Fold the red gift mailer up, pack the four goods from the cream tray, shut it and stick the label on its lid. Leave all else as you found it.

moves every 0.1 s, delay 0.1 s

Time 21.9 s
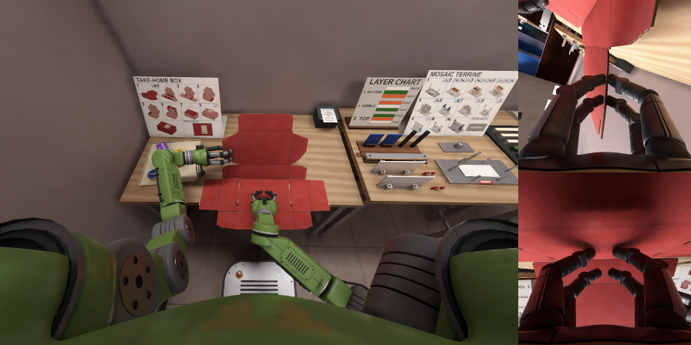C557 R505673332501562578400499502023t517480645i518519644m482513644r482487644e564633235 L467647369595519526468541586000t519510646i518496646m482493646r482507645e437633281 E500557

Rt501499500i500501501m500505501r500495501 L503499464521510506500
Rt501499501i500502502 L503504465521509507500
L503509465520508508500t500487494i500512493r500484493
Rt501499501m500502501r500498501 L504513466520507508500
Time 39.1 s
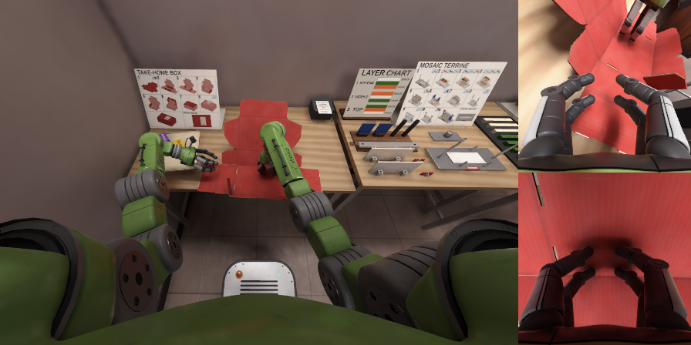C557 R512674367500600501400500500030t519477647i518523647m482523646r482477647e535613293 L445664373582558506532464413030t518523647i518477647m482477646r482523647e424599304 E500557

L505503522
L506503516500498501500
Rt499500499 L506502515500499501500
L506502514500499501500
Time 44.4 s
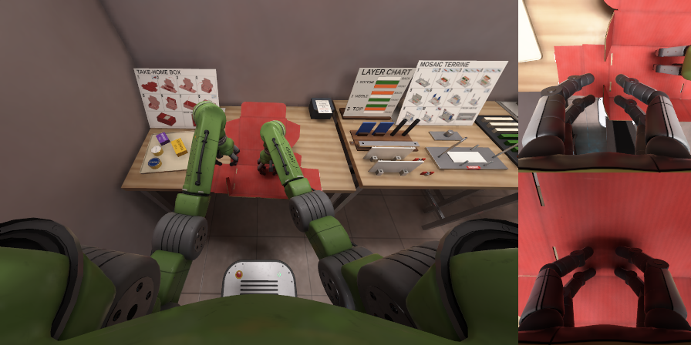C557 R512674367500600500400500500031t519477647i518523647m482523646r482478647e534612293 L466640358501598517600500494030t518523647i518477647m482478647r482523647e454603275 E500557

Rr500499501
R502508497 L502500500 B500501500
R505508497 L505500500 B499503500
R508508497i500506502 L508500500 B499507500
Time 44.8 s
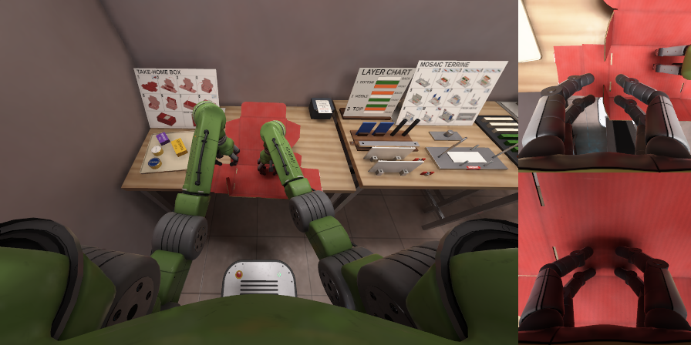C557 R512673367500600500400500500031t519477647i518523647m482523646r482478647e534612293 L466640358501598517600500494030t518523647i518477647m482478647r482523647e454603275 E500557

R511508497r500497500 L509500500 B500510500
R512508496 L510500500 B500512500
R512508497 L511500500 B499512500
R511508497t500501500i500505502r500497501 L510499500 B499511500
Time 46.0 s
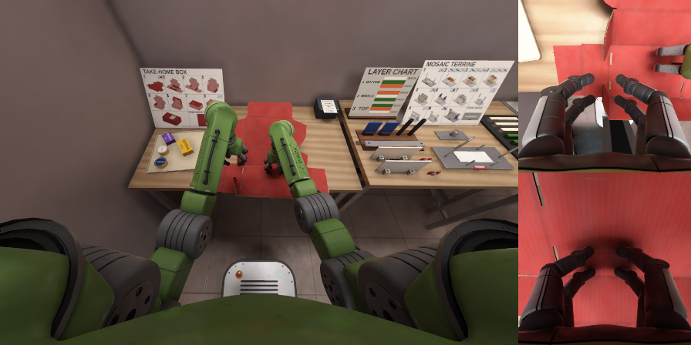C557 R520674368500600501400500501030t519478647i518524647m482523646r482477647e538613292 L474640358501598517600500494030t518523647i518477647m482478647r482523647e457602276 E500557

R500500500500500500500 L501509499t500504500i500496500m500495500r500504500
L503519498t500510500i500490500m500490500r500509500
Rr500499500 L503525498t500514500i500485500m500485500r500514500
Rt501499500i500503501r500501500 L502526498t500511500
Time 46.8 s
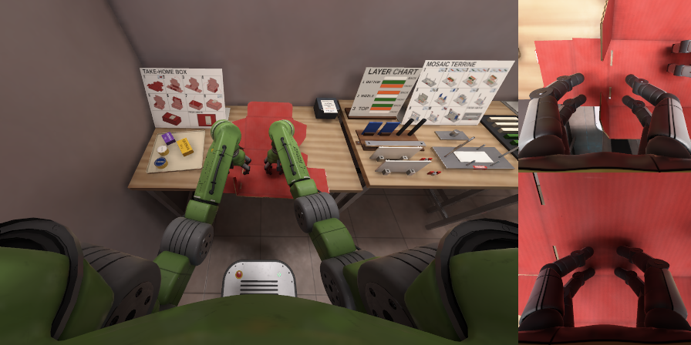C557 R520673368500600500400500500032t519477647i518525648m482523646r482476647e538613292 L475657357501599517600500494059t518537647i518462647m482463647r482537647e456610273 E500557

R509482497500502501500i500501500 L500531499
R519464495501505503500i500499500 L500527499e500516498
R531462488501514509500i500497499 L501520498e500515499
R540469481500524516500 L501514498
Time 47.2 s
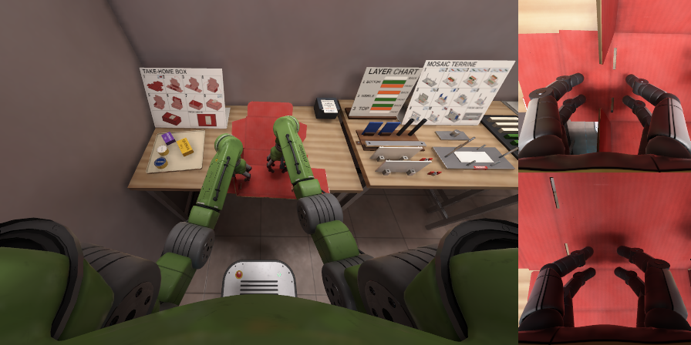C557 R524665366497600501400497504033t519477647i518526648m482523646r482477646e540611290 L475671357501599517600500494060t518538647i518462647m482462647r482537647e456616271 E500557

R544473478500529519500 L500510498
R544476477500530520500 Lr500501501
R542482474497529522500e522499470 Lr500502501
R540490470493527524500e519505474
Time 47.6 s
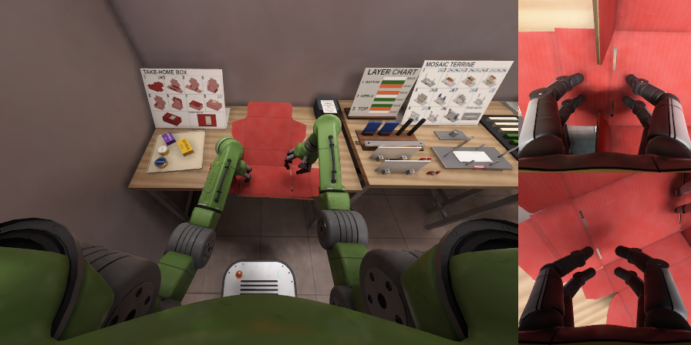C557 R541653359473596509414472542030t519477647i518523647m482523646r482477646e551609278 L475673358501598518600500494060t518538647i518462647m482461646r482537646e456618273 E500557

R535502463488522525500e517505479
R530513458485516527500e516502484 Le499503497
R526519456483513528500 Lm500501502r500503502
R523523456483512528500
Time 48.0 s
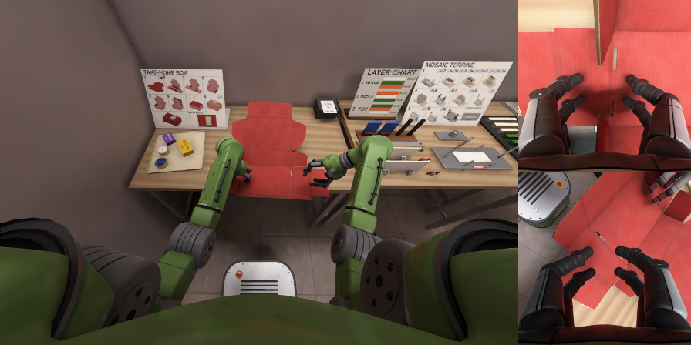C557 R555654343443581510447454572030t519477647i518523647m482523646r482477646e559611268 L475674358501599517600500494060t518538647i518462647m482461646r482537646e456619273 E500557

R513527462486509522500
R503527471491505514500
R499518484495502506500 Lr500504502
L499510498
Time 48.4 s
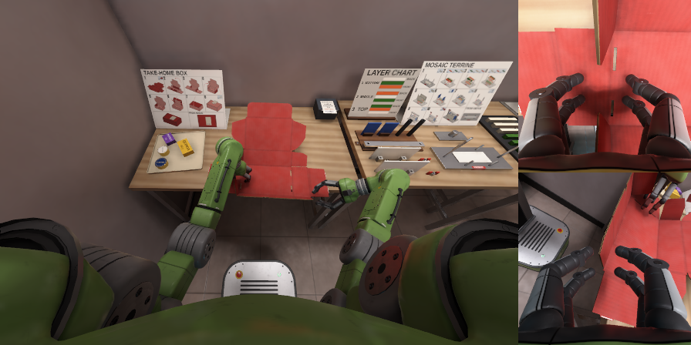C557 R561664326420560506473456586030t519477647i518523647m482523646r482477646e563611265 L474674358501599517600500494060t518538647i518462647m482461646r482537646e456619273 E500557

R499500500 Lm500502502
R499500500500500500500 Lr500505502
hold
R498500501 Lm500501501
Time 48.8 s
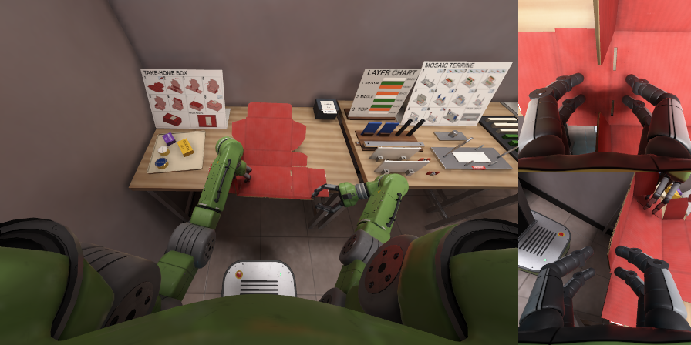C557 R561666325419559505474457587030t519477647i518523647m482523646r482477646e563611265 L475674358501599517600500494060t518538647i518462647m482462647r482537647e456619273 E500557

R490500502 Lr500505501
R480502504 Lr500506501
R474504505
R474505507499500500500
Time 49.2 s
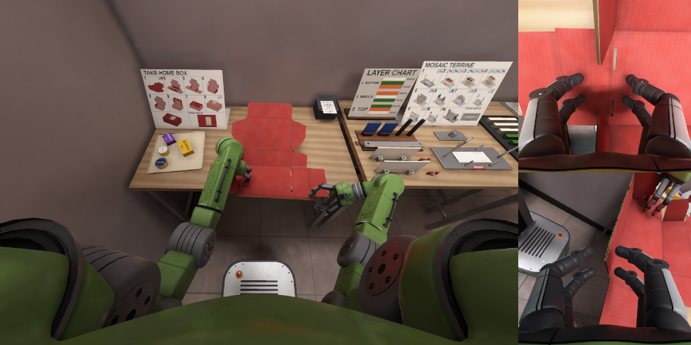C557 R557666326419559505474457587030t519477647i518523647m482523646r482477646e561612263 L474674358501599517600500494060t518538647i518462647m482462647r482537647e456619273 E500557

R480501513495504501500 Lr500506501
R488496520490509501500 Lr500506501
R498493527484514501500
R504493532480518501500 Lm500501500r500507501
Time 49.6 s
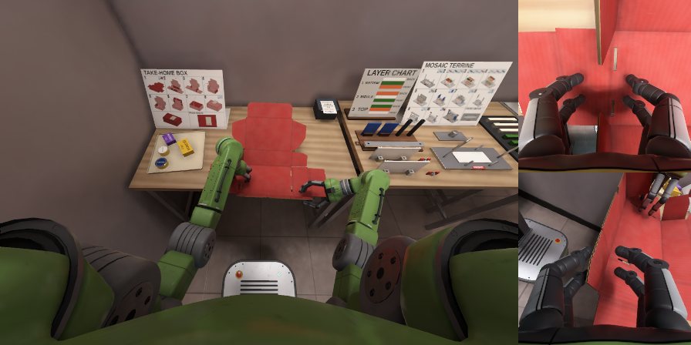C557 R548667331419559505480464591030t519477647i518523647m482523646r482477646e559614264 L475674358501599517600500494060t518538647i518462647m482462647r482537647e456619273 E500557

R501494535482517500500
R493495533486512499500
R480495523490503498500t500503499
R469495510493495497500t500504499
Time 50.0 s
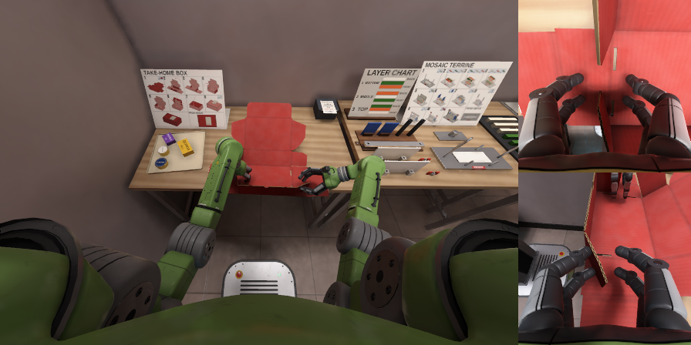C557 R548664345420560507501490600033t518474647i518523647m482523646r482477646e563610274 L474674358501598517600500494060t518538647i518462647m482462646r482537646e456619273 E500557

R462497498495490496500t501506499e488500508 Lr500510502
R458500490496487496500t501508499m500496499e485502503 Lr500514503
R460505484498486496500t502510499m500494499e485502498 Lm500506501r500517503
R465508482500488497500t502511498m500498499e486502494 Lm500507501r500519503
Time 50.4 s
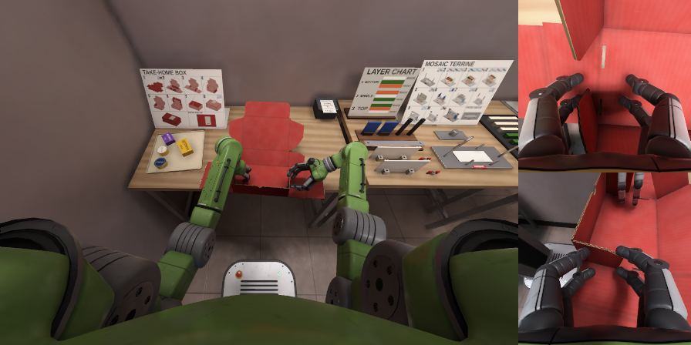C557 R534662345424564489486499599038t517471647i518525647m482525647r482477646e558608280 L474673358501598517600501493060t518538647i518462647m482458647r482530645e455619273 E500557

R480508486500493498500t502507499m500499500 Lm500508501r500516502
Lm500507500r500515501
Rt501501500m500501500 Lr500515501
R504499501500501501500t500498500 Lm500506500
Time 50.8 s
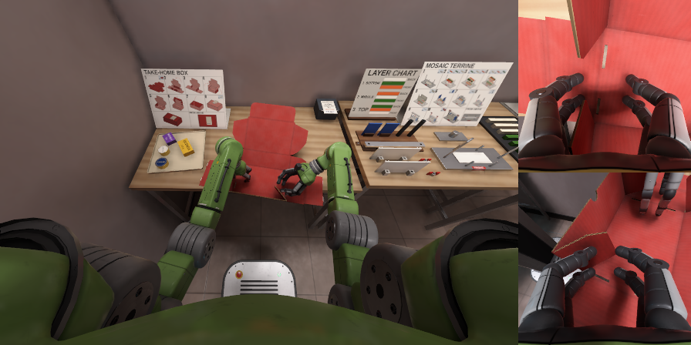C557 R527665340428567480474500597025t519483646i518523647m482522646r482477646e556609278 L475674358501598517600500493060t518538647i518462647m482461647r482537647e457619273 E500557

R518494506500509502500t500497500 Lm500507500
R535490511501516504500t499496501
R546491507505514505500t499496501 Lr500515501
R549494502509509504500 Lr500515501
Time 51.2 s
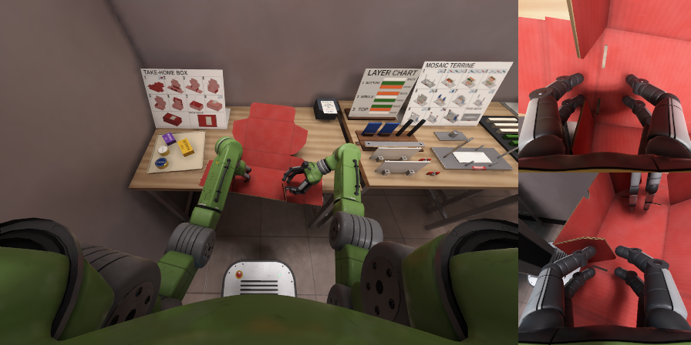C557 R534663342424564490486499599027t519480646i518523647m482523646r482477646e559609277 L474674358501599517600500493060t518538647i518462647m482461646r482537646e456619273 E500557

R548498505506509502500 Lr500516501
R543501513499512502500 Lm500508501
R531504526488517503500e520503520 Le500503497
R520507537478523504500
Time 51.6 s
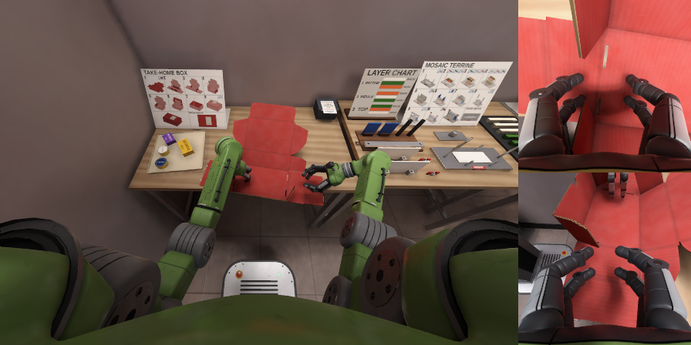C557 R556661348420560508506494600030t518477646i518523647m482523646r482477646e568609280 L474673358501598517600500493060t518538647i518462647m482464646r482542647e456618273 E500557

R515507543474526505500 Lr500508501
R513506545474526504500 Lm500503500r500506501
R511506546476524503500 Lm500502500r500504501
R508507548480521503500 Lm500501500r500503501
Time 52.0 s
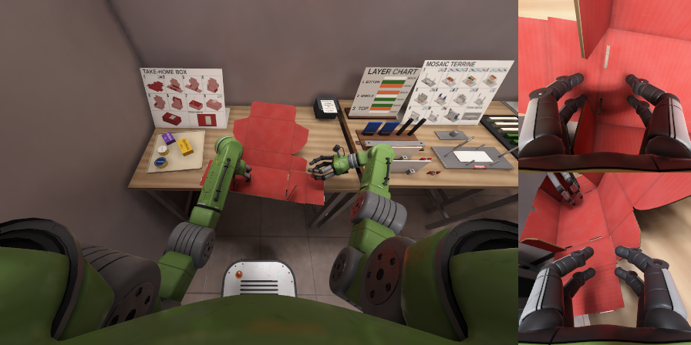C557 R562663363420558514536529589030t518477646i518523647m482523646r482477646e575605291 L474672358501599517600500493060t518538647i518462647m482465647r482545647e456617273 E500557

R501508546488513501500 Lr500502501
R496507541496506499500 Lm500501501r500501501
R495504527 Lm500501501r500500501
Re495519502 Lm500500501r500499501
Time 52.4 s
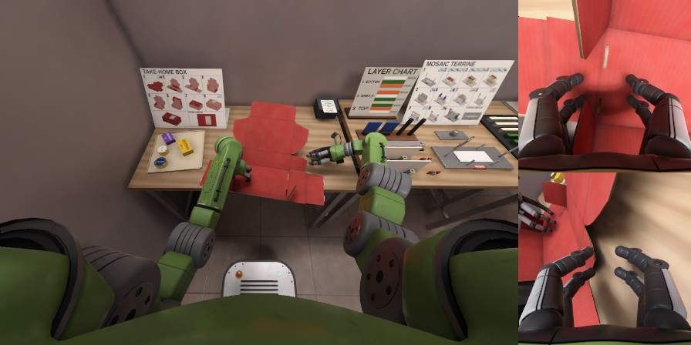C557 R564666382420558518550547573030t518477646i518523647m482523646r482477646e581599308 L474673358502599517600500493060t518538647i518462647m482464646r482544647e456617273 E500557

R497501502500501499500 Lr500498501
Lr500497501
R499500501 Lm500500501r500496501
Lr500496501
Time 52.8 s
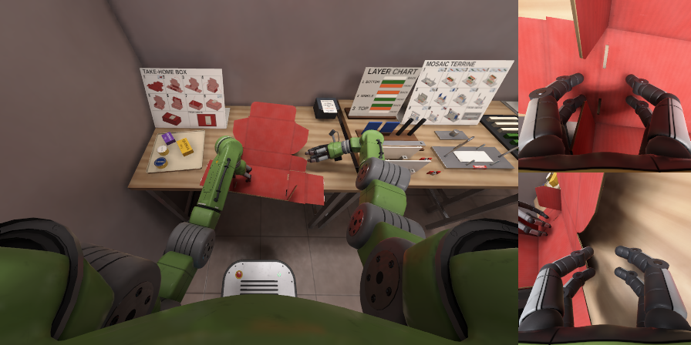C557 R563667385421559519552546572030t518477646i518523647m482523646r482477646e581598311 L475673358502598517600500493060t518538647i518462647m482463646r482543647e456617273 E500557

Lm500500501r500495501
Lr500494501
Lm500500501
Lr500493500
R498499500 Lr500492500
hold
R498500500 Lr500491500
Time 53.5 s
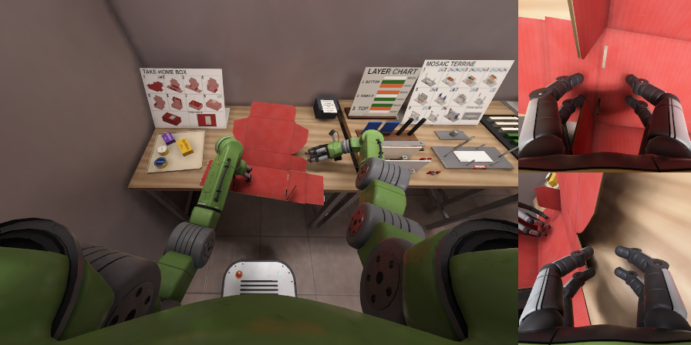C557 R563667385421559519552546572030t518477646i518523647m482523646r482477646e580598311 L475673358502599517600500493060t518538647i518462647m482462646r482542647e456617273 E500557

Lr500490500
hold
R497500497500501500500 Lr500489500
R493500490500504500500
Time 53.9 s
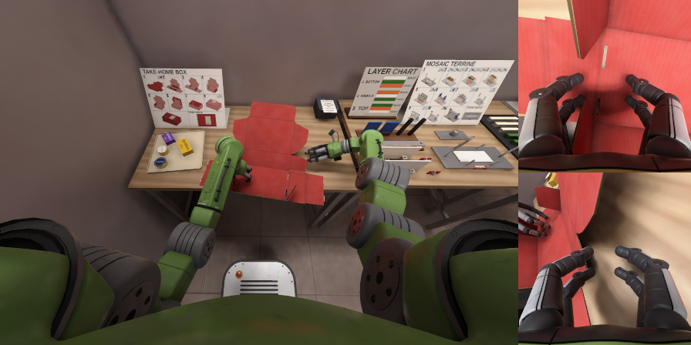C557 R563667385421559519552546572030t518477646i518523647m482523646r482477646e580598311 L475673358501599517600500493060t518538647i518462647m482462646r482541647e456617273 E500557

R489500482500507500500e482530463 Lr500488500
R486501479500507500500r500497501e479535458 Le499504497
R481503481500506500500r500492503 Lr500488500
R475503491r500490504
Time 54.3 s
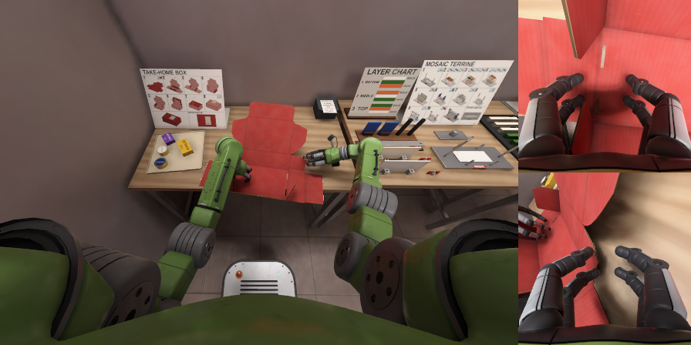C557 R559667379424559527559545567030t518477646i518523647m482523646r482483644e573609297 L474673358501599517600500494060t518538647i518462647m482460646r482536646e455618273 E500557

R472504495r500496501 Lm500503502r500492500
R475501494502498500500
R480497488505495499500r500501499 Lr500492500
R488490478509489498500r500501500 Lr500493500
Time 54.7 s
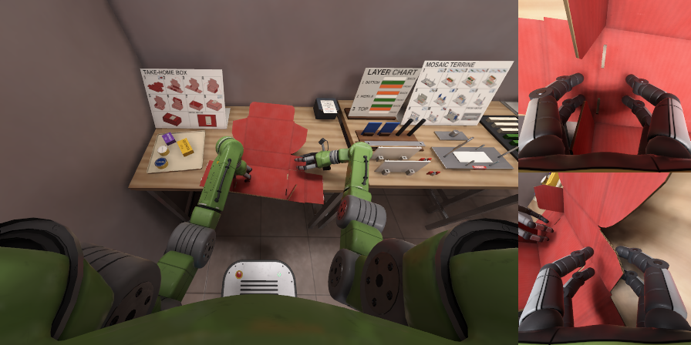C557 R549668375424559528559543568030t518477646i518523647m482523646r482476647e567613290 L475673358501599517600500494060t518538647i518462647m482461647r482536647e456618273 E500557

R496487472513485497500 Lm500503501
R499492474517481495500 Lr500494500
R499498476520478494500m500499500
R498500474519477495500i500497499 Lr500495500
